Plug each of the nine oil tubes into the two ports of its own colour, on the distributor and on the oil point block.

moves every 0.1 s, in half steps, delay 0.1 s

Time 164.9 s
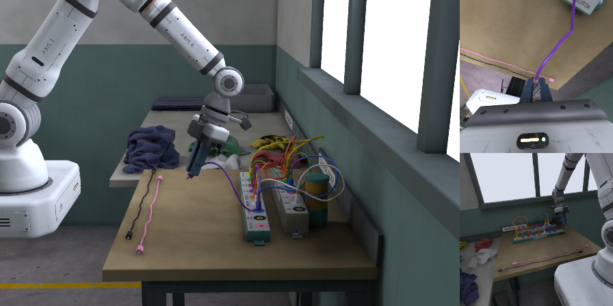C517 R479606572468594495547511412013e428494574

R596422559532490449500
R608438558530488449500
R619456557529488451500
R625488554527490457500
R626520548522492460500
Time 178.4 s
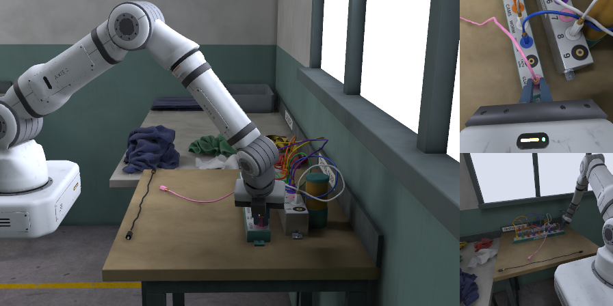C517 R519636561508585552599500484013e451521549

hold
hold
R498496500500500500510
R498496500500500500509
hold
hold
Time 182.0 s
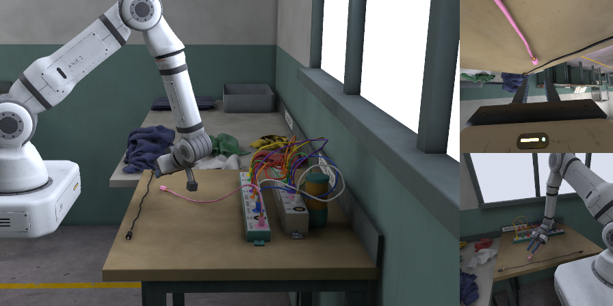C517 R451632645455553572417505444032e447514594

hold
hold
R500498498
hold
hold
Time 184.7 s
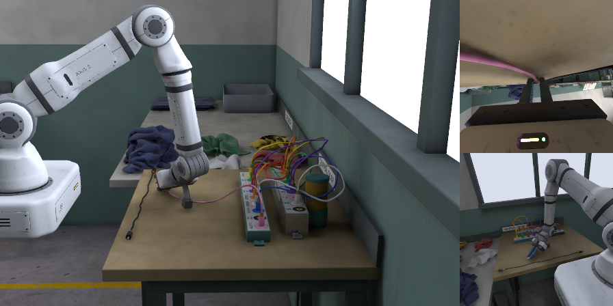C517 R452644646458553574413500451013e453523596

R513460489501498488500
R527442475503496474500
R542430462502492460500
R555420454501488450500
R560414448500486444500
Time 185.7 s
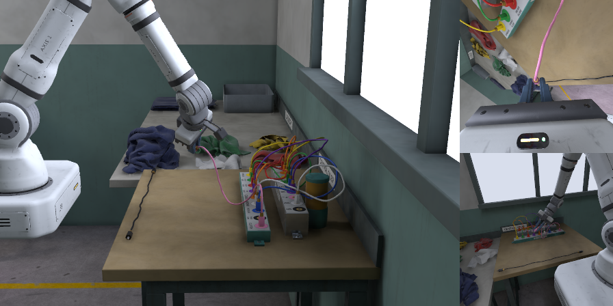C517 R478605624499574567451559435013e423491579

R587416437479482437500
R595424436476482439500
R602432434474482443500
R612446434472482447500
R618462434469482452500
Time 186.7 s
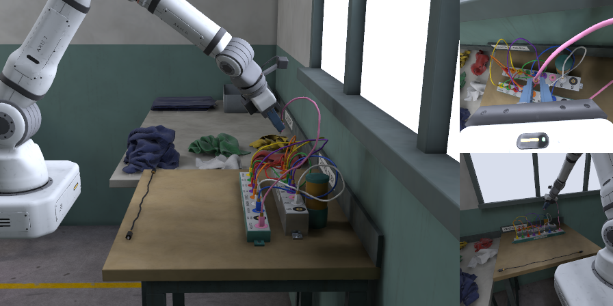C517 R534587591550578536532522408013e424491572

R523624490472478499500
R510624499478480502500
R508612503482482502500
R508588503490490503500
R508560505496496502500
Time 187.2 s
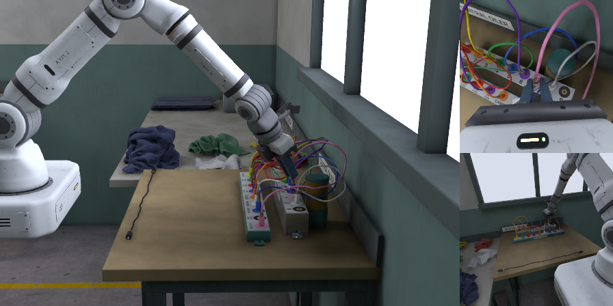C517 R540618589545585528550502413013e443506573

R504528504
R502508502
hold
hold
R502502502498500500500
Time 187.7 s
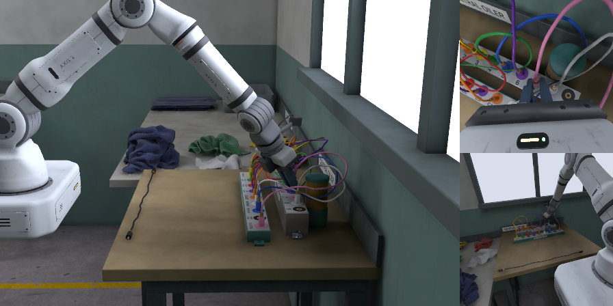C517 R542623590544585527551501414013e447511574

R504506502
R504506502
R502506502
R498506500
R498510500
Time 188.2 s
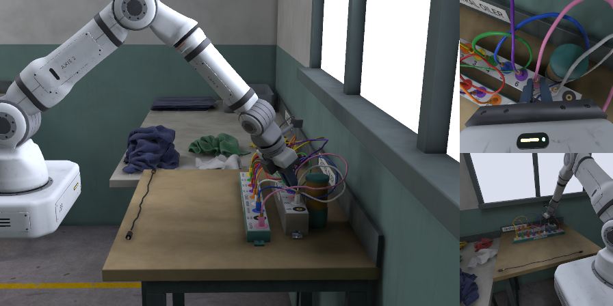C517 R542625590545586526551500414013e448512574

R500516500
R500522500
R498530502498500502500
R498538500497500506500
R498548500497500508500
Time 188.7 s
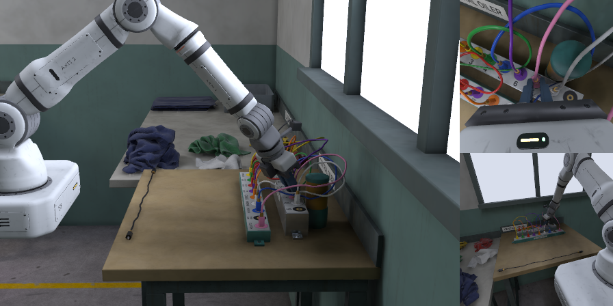C517 R542627590546585526550499414013e449513574

R498556500
R498556500
R498544500
R498520500499500506500
R500498500500500504500
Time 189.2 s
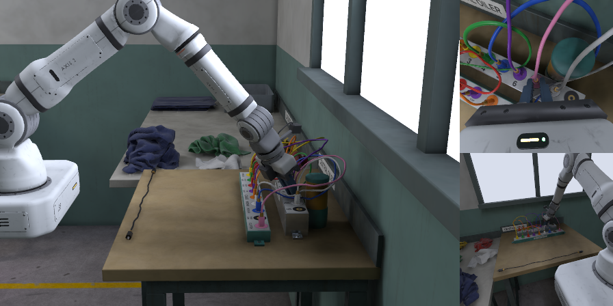C517 R542629590546585526551500414013e450514574

R500492500500500502500
hold
hold
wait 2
R498498500500500500500
hold
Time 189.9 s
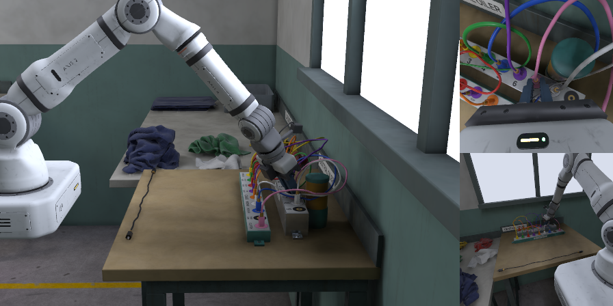C517 R542628590544586526551500414013e450514574

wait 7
R498498500500500500510
R498498500500500500509
hold
hold
hold
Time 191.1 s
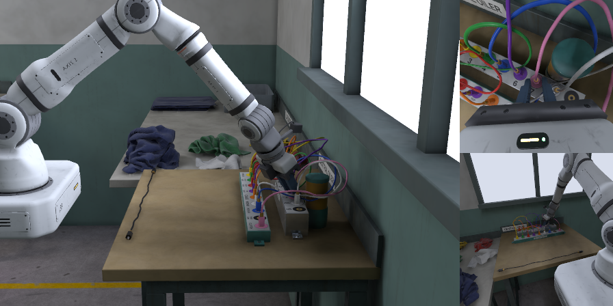C517 R542628590545586526551500414022e450514574

hold
R494488495
R483466490
R477438487500500496500
R477412489501498494500
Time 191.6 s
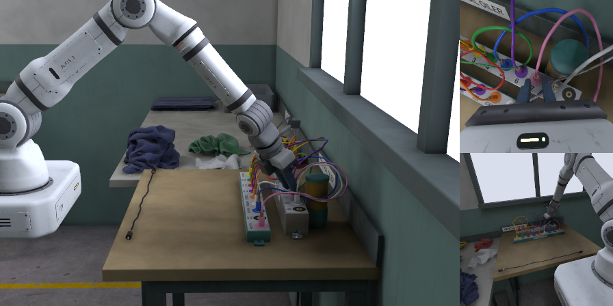C517 R540623589545585526551500414022e447511574

R485394494499498490500
R492382497497496488500
R492376501496496485500
R488374503496494485500
R468394499490492495500
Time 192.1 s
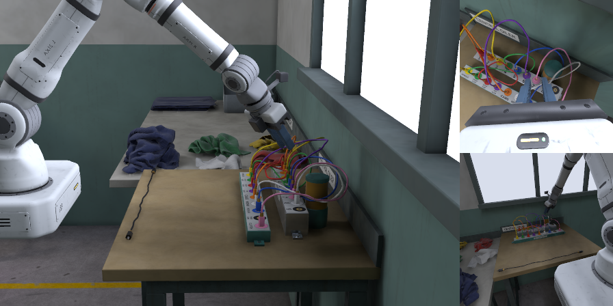C517 R536593588554580526553492415022e430495573

R437430491483490506500
R405476484476490520500
R380516479467490531500
R370544474460490538510
R370560470457490542500
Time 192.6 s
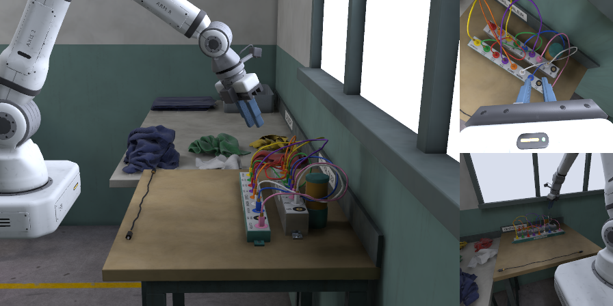C517 R513583584539591512563483424022e411484574

R373570468454490539500
R375572466450488537500
R377572467446484536500
R381572465444480534500
R387572466442476532500
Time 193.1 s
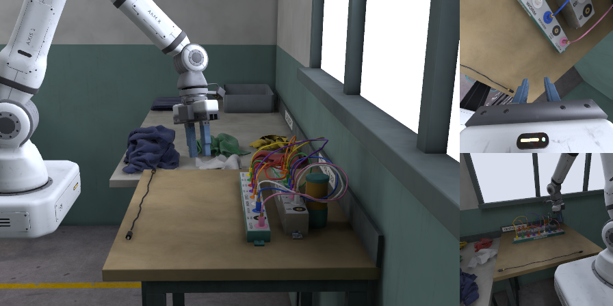C517 R482600576510596475576476440032e407483579

R389572466444472532500
R393574464448468535500
R401578463452466535500
R411576464456468536500
R421570469462472534500
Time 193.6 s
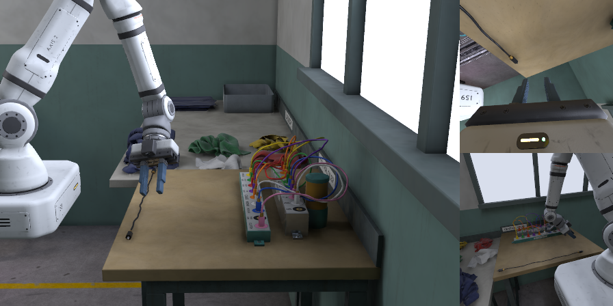C517 R450622565497569428596483480032e421492593

R438560475473478529500
R460544484482484520500
R479526490491490511500
R490512497
hold
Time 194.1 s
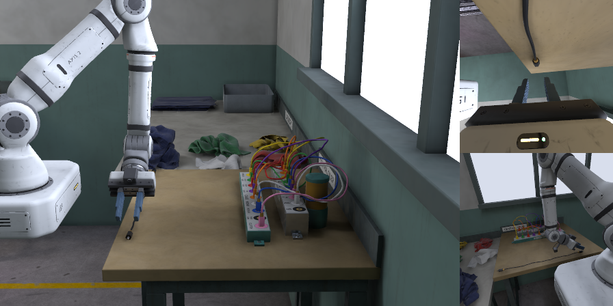C517 R438634560498553415600500498032e437510609

hold
R502498500
R504508500500498500500
R506526503500494500500
R506536503500494502500
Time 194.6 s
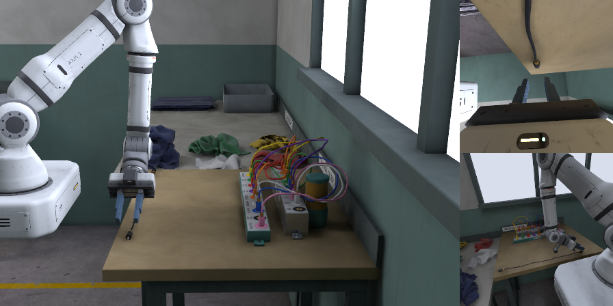C517 R438636560499553415600500499032e438511609

R504536502
R500528500
R498520500
R500512500
hold
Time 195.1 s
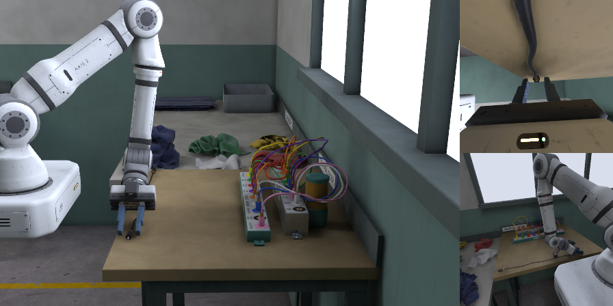C517 R439643560500553415600501501032e444519613

hold
R498500500500500498468
hold
hold
hold
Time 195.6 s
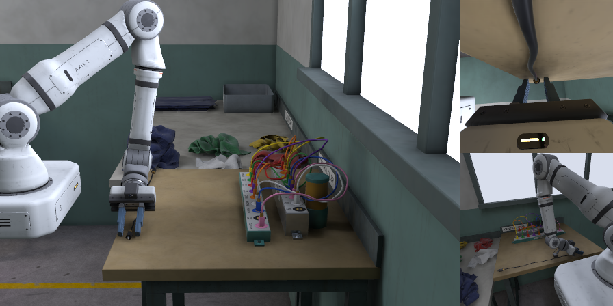C517 R439644560501553415600500501026e444520613

hold
hold
hold
hold
R506480499502504500500
R514460498504508496500
